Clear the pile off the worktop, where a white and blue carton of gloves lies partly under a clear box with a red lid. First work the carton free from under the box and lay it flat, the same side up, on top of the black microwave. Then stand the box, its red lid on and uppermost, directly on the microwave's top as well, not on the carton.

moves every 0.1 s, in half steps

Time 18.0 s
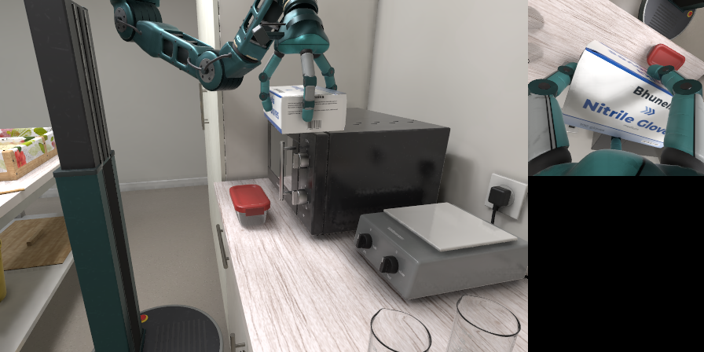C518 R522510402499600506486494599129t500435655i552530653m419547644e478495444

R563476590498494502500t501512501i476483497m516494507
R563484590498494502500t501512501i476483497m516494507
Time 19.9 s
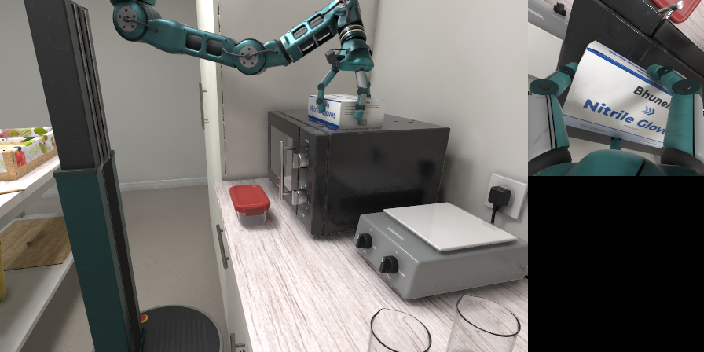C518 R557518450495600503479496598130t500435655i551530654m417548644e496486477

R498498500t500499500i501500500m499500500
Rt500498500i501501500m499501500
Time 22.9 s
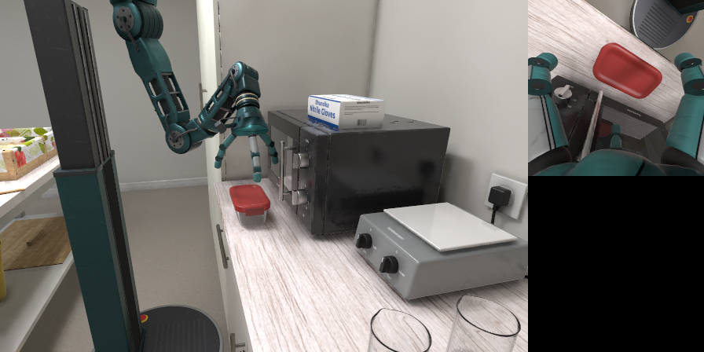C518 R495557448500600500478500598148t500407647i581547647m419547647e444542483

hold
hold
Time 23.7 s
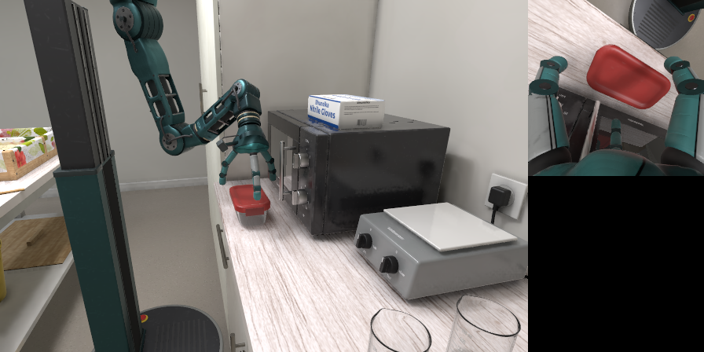C518 R495570448500600500478500598147t500418652i570541652m429541652e438544485

R500560502t500504500
R500550500t500501499i499500500m501499500
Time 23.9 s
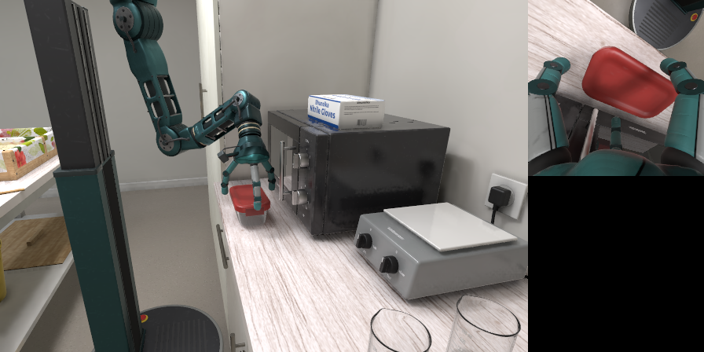C518 R495576448500600500478500598139t500421653i567539653m433539652e435545486

R500538500t500501502i491495502m509495502
R500520500t500499500i499500500m499500500
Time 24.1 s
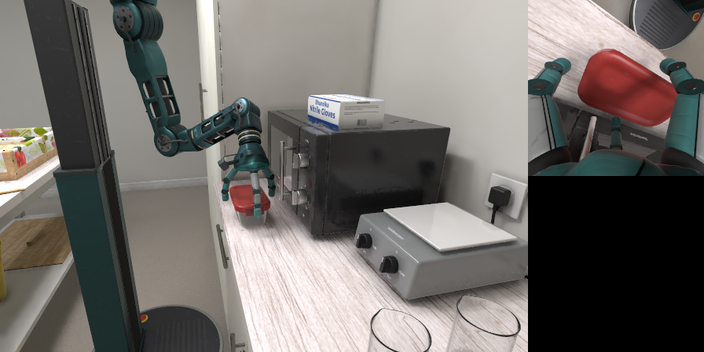C518 R495580448500600500478500598137t500421653i566538653m434538653e433546487

Rt500504501i495497501m505497501
R500500500t500512501i489494502m511494502
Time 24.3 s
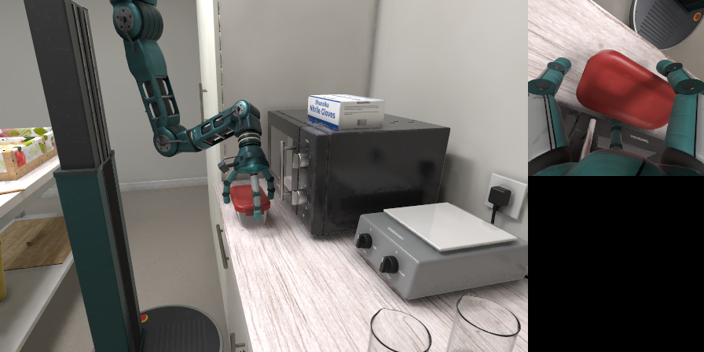C518 R495581448500600500478500598133t500422653i563537654m436537653e433546487

Rt500501499i503502499m497502499
Rt500500499i502501499m498501499
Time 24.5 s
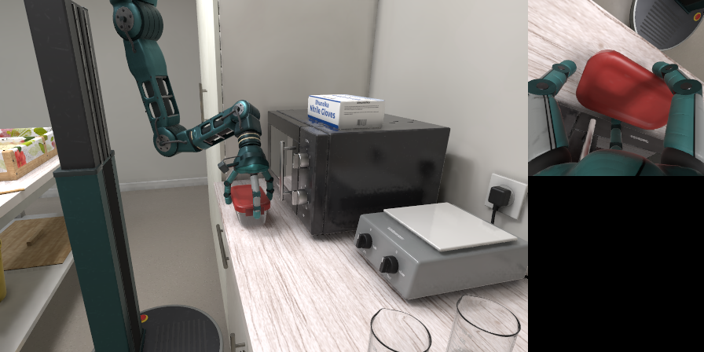C518 R495581448500600500478500598120t500429654i558533655m442533654e433546487

Rt500502499i500500498m500500498
Rt500511500i493496499m507496499
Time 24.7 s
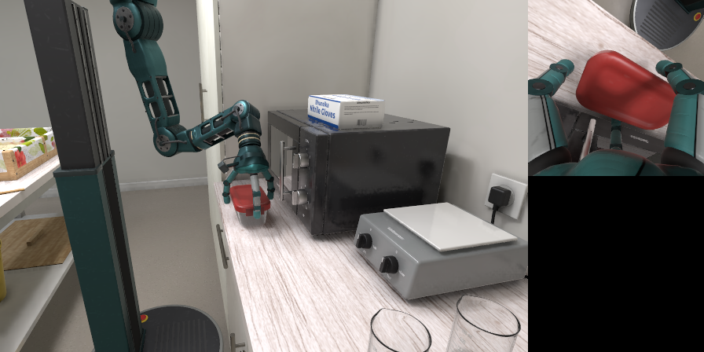C518 R495581448500600500478500598128t500426653i562536653m438536653e433546487

Rt500513499i492495499m509495499
Rt500511500i491495500m510494500
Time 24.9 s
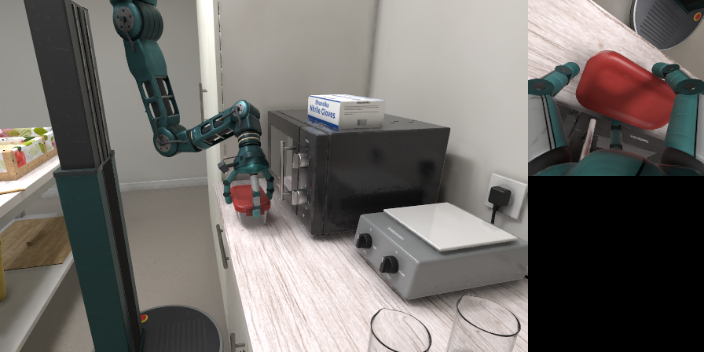C518 R495581448500600500478500598113t500435653i556533653m444532652e433546487

Ri501500500m499500500
Rt500504500m499501500
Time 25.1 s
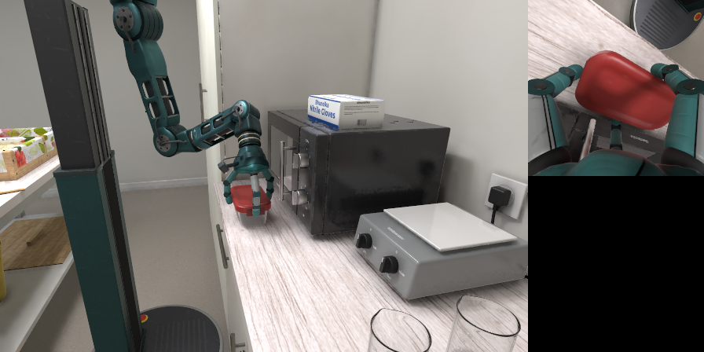C518 R495581448500600500478500598109t500439653i556532653m445532652e433546487

Rt500495500i495497500m505497500
Rt500498500i489494500m512493500
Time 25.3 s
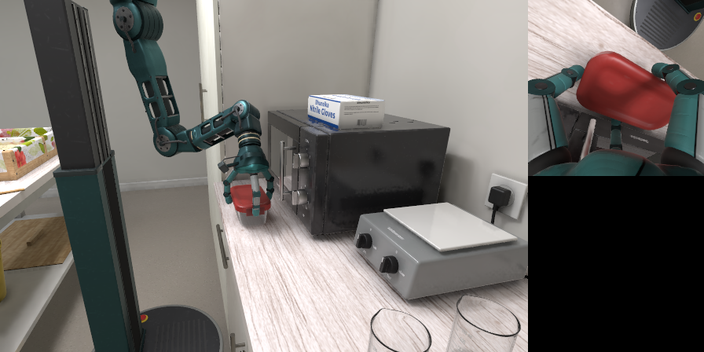C518 R495581448500600500478500598110t500438653i556532653m445532652e433546487

Rt500503501i484491500m516490500
R500496500
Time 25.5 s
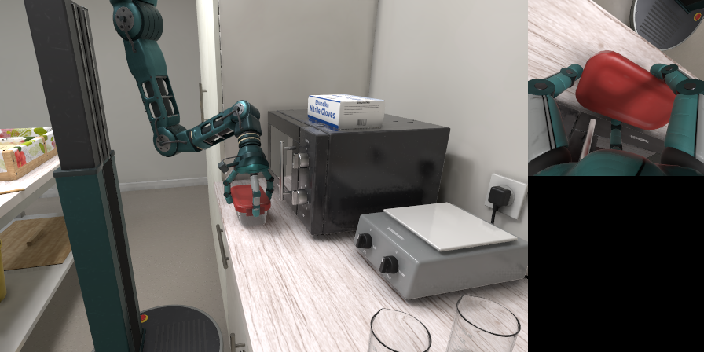C518 R495581448500600500478500598108t500440653i555532652m446531652e433546487

R500478500
R500458500
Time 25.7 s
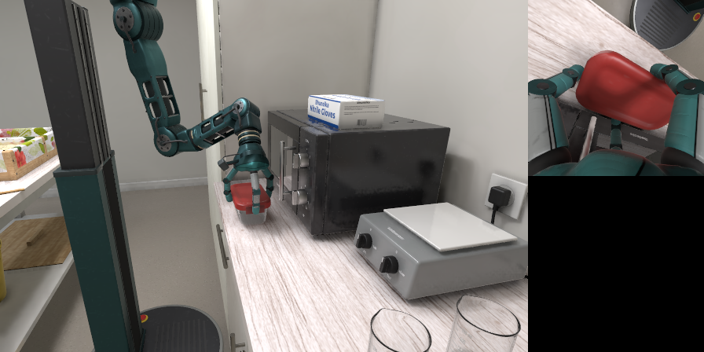C518 R495578448500600500478500598107t500440654i555532652m446531652e433546487

R500446500
R500448500
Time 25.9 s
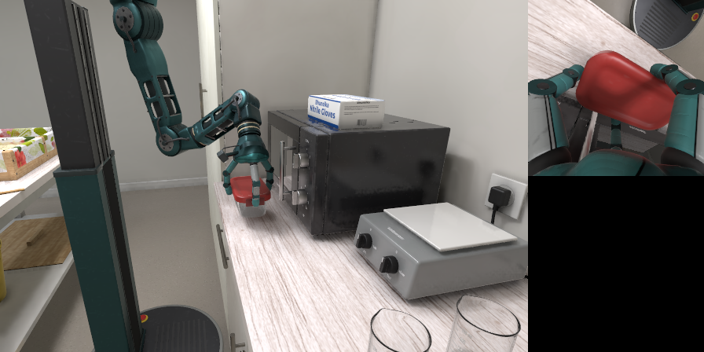C518 R495573448500600500478500598107t500440654i555532652m446531652e435545486

R500466500m515492500
Ri485492500
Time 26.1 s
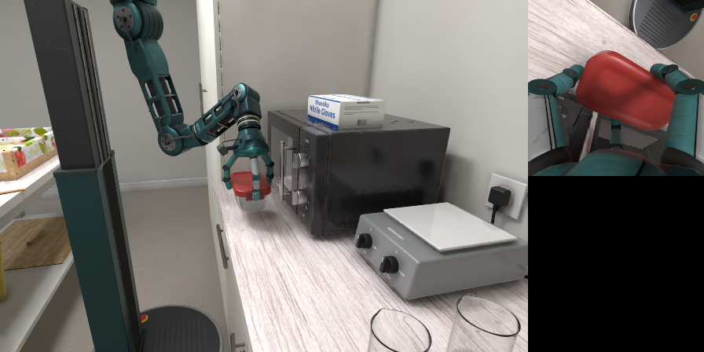C518 R495570448500600500478500598107t500440654i555532652m446531652e437545485

hold
hold
R498470500494498499500
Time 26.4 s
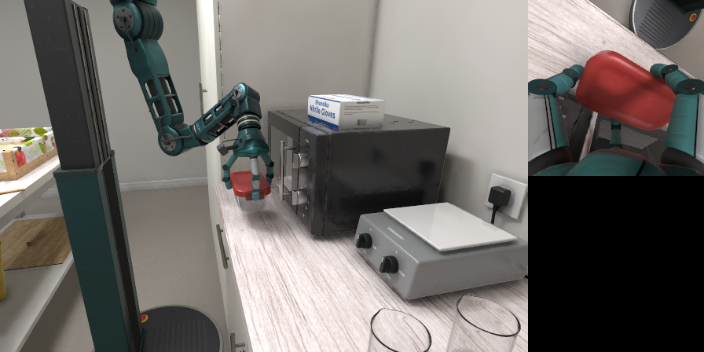C518 R495570448500600500478500598107t500440654i555532652m446531652e437545485

R498440500487494498500m515492500
R498414502483492497500m515492500
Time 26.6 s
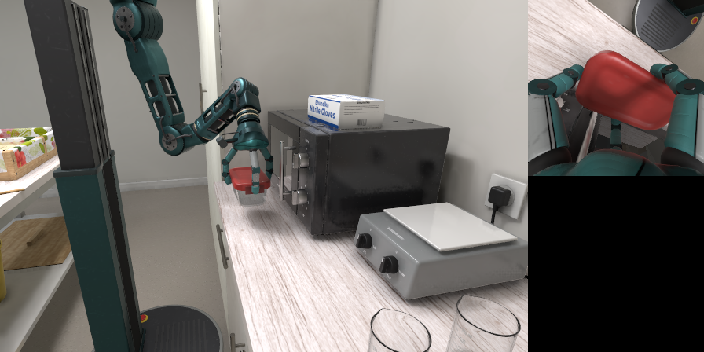C518 R495564448501600495476505597107t500440654i555532652m446531652e439544485

R496404503481492497500m515492500
R499394504477492498500m515492500
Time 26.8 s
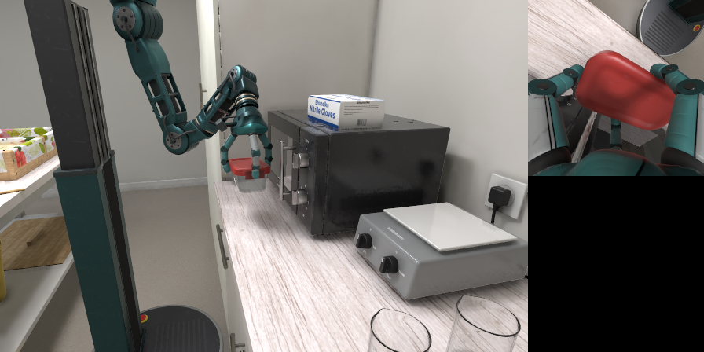C518 R495554448502599488473512596107t500440654i555532652m446531652e442543485

R501392504475492498500i485492500m515492500
R509392504477492496500i485492500m515492500
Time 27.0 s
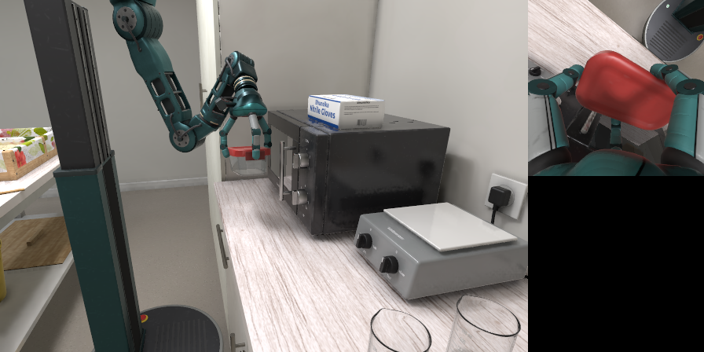C518 R495543448504598479471521593107t500440654i555532652m446531652e447541486

R518396507479492496500i485492500m515492500
R530400511479494496500i485492500m515492500
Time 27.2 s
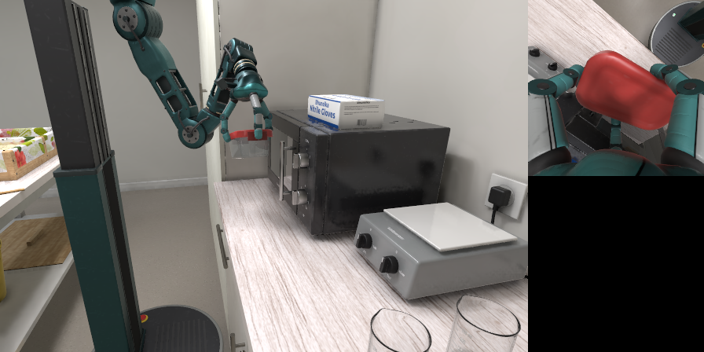C518 R496532449506596472468529590107t500440654i555532652m446531652e454538486

R543404514483494497500i485492500m515492500
R557412520489494496500i485492500m515492500
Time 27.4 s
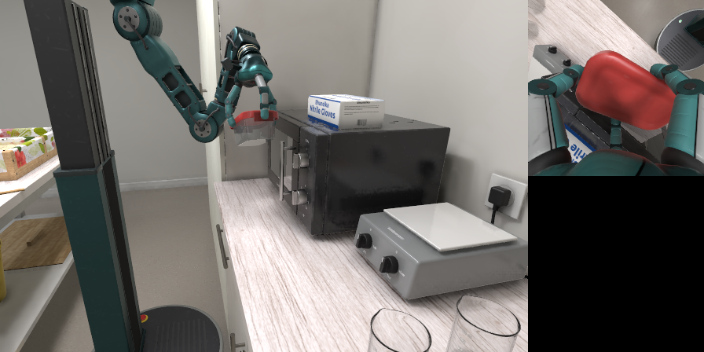C518 R501521450508594466467535588107t500440654i555532652m446531652e463533488

R567420524493496495500i485492500m515492500
R574426529497494496500i485492500m515492500
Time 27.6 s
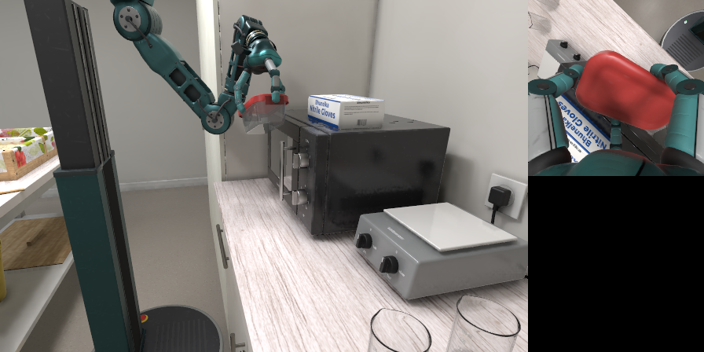C518 R508513452510592463466538586107t500440654i555532652m446531652e471527490

R575428533500492498500i485492500m515492500
R572430540500490498500i485492500m515492500
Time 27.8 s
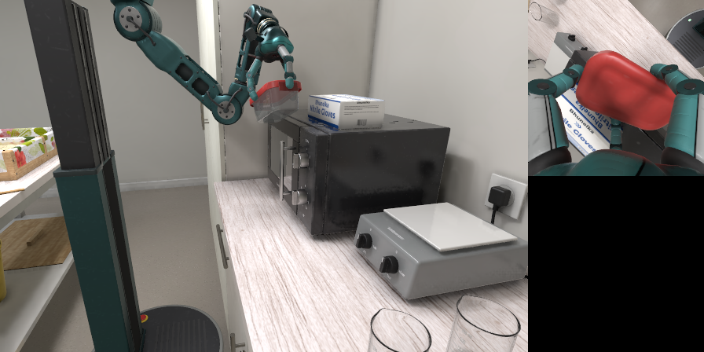C518 R516505455512592463464538585107t500440654i555532652m446531652e479520492

R571432544500488498500i485492500m516492500
R569434552502482500500i485492500m516492500
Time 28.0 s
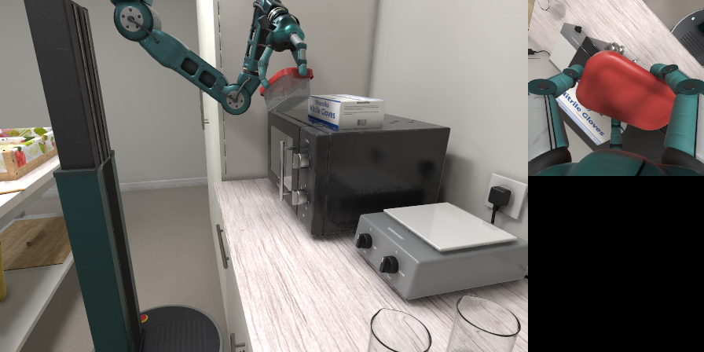C518 R523498460513592464461539583107t500440654i555532652m446531652e484513495

R566438559502478502500i484492500m515493500
R565450567505472503500i485492500m515493500
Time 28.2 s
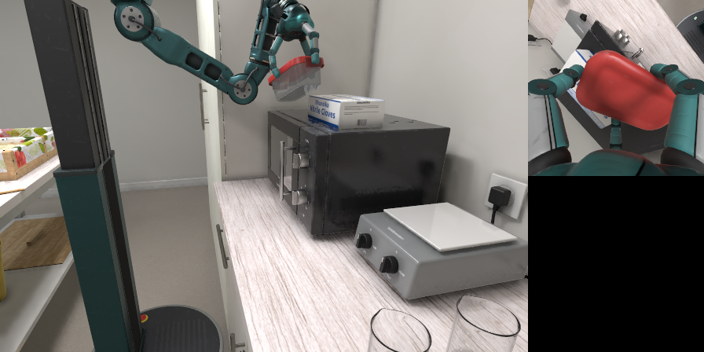C518 R531492466515593466454537581107t500440654i555532652m446531652e489506498

R566462571507470505500i485493500m515493500
R566480573510468508500i484493500m515493500
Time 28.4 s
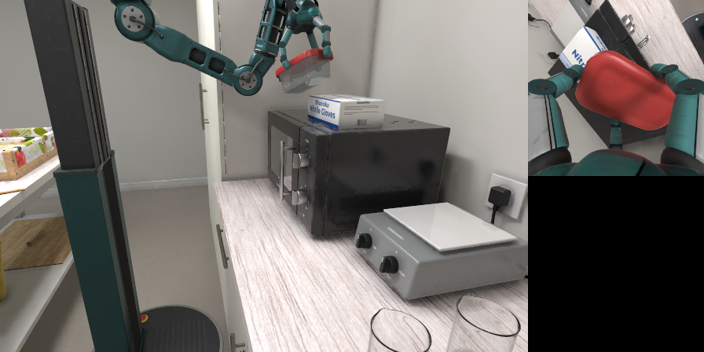C518 R538488473516594469445535576107t500440654i555532652m446531652e492500502

R566494573510466510500i484493500m515493500
R564506572512466512500i484493500m515493500
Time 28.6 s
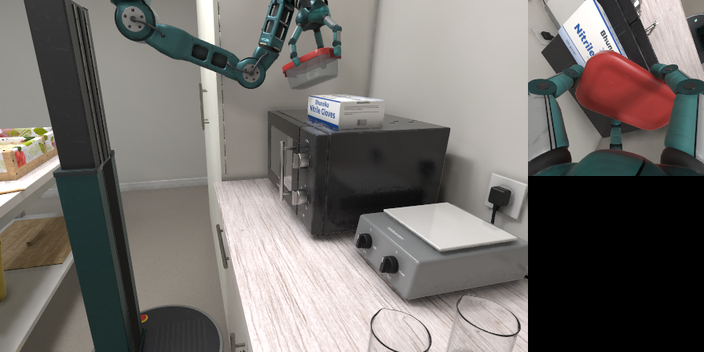C518 R545487481516595474435530570107t500440654i555532652m446531652e494496504

R566510569516468511500i484493500m516493500
R568518569517468513500i484493500m516493500
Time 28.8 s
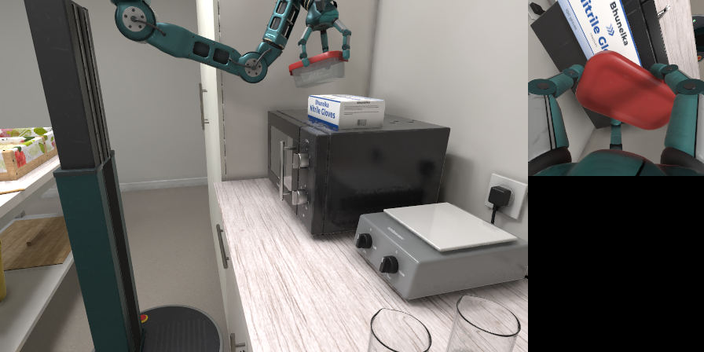C518 R551488489514597481426523563107t500440654i555532652m446531652e495491505

R570524571517468513500i484493500m516493500
R572534568517472513500i484493500m516493500
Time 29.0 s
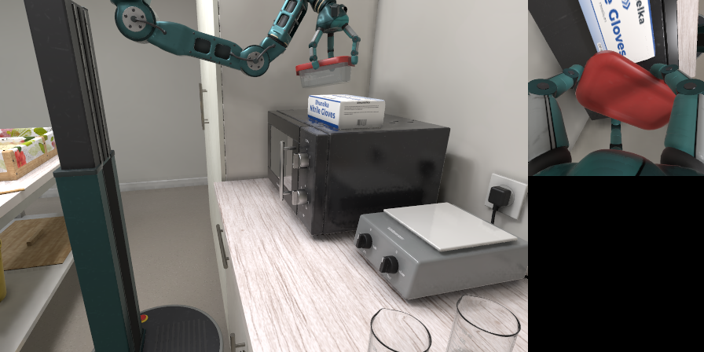C518 R559490496510599487418515555107t500440654i555532652m446531652e497487506

R570546562517474513500i484493500m516493500
R562562550517480513500i484493500m516493500
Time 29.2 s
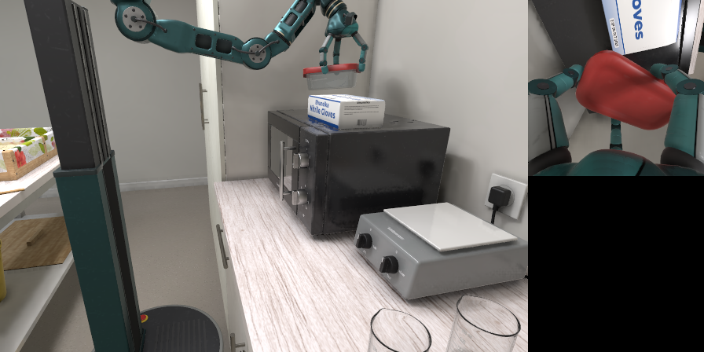C518 R566495503505600494413508548107t500440654i555532652m446531652e498481507

R550574538512486510500i484493500m516493500
R537574524507494505500i484493500m516493500
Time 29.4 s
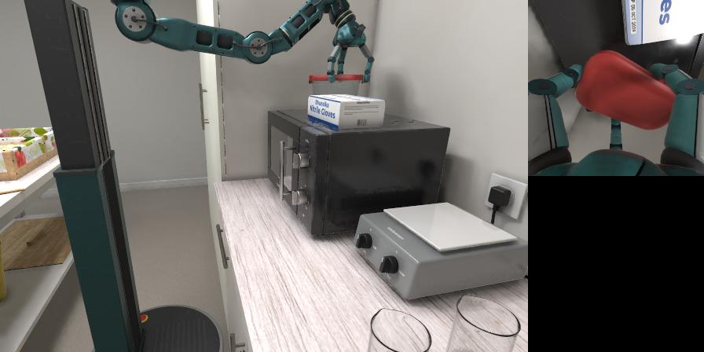C518 R571502507500600498410501543107t500440654i555532652m446531652e499478507

R525564516504496501500i484493500m516493500
R512550508i484493500m516493500
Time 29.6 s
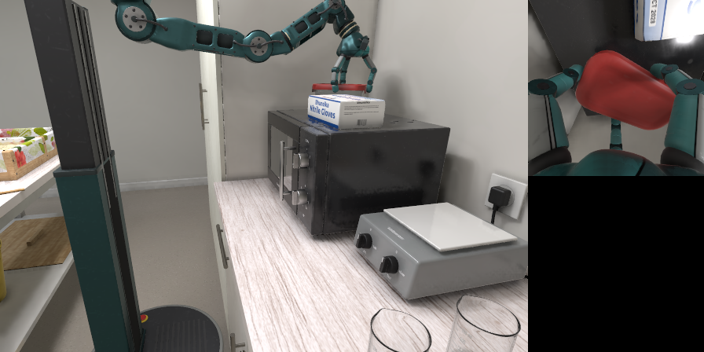C518 R574509509499600499409500542107t500440654i555532652m446531652e499478507

R502538502i484493500m516493500
R500520498i484493500m516493500
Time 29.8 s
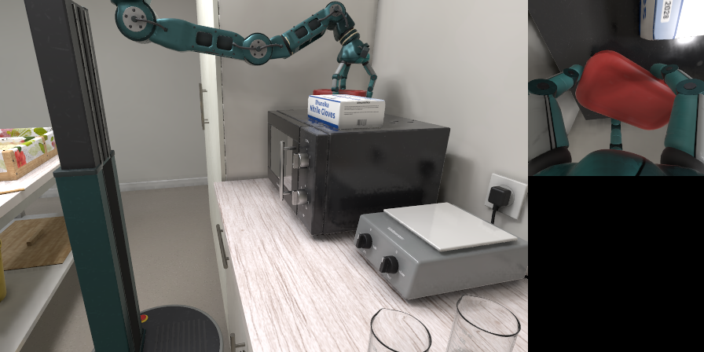C518 R575513510499600500409500542107t500440654i555532652m446531652e498480507

Ri484493500m516493500
R500502498i484493500m516494500
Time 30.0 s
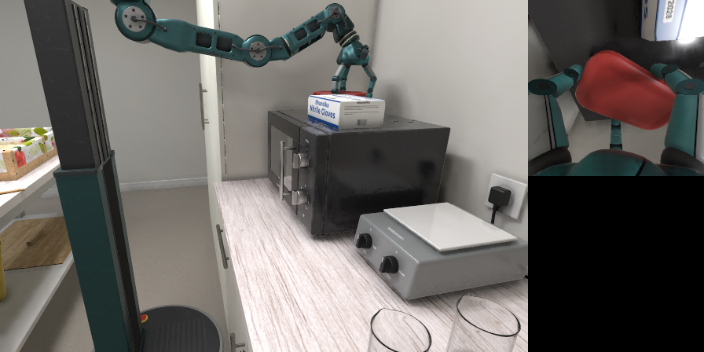C518 R575514510500600500409500542107t500440654i555532652m446531652e498481507

Ri484493500m516494500
Rt500502500i488495501m512495501
Rt500501500i496498500m504498500
R500500500t500499500i501500500m499500500
Rt500498500i501501500
R500498500t500497500i502501500m499501500
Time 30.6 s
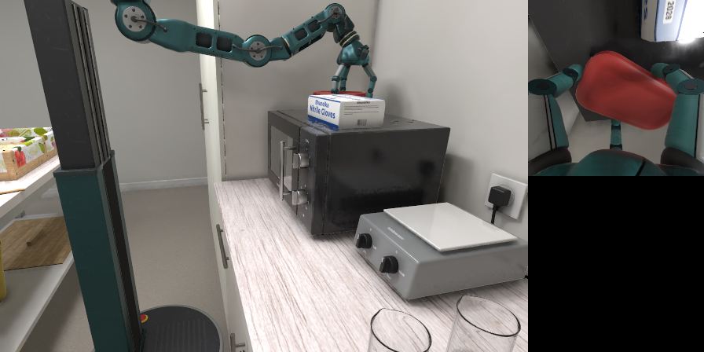C518 R575514509500600500409500542110t500439654i557533652m444532652e498481507

Rt500497500i502501500m498501500
R500494500t500494500i505503500m495503500
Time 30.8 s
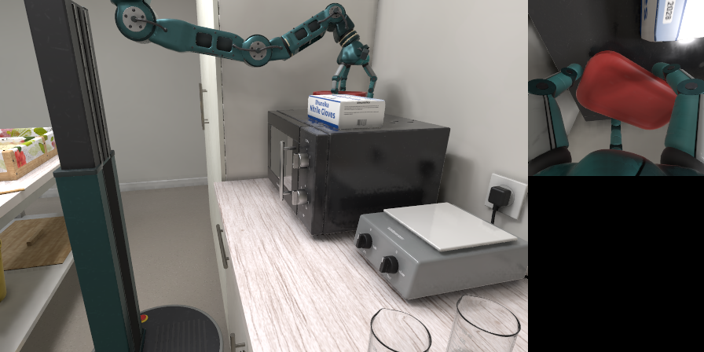C518 R575514509500600500409500542113t500437654i558533652m443533652e498481507

R500478500t500490499i508505500m492505500
R500458500t500491499i506503500
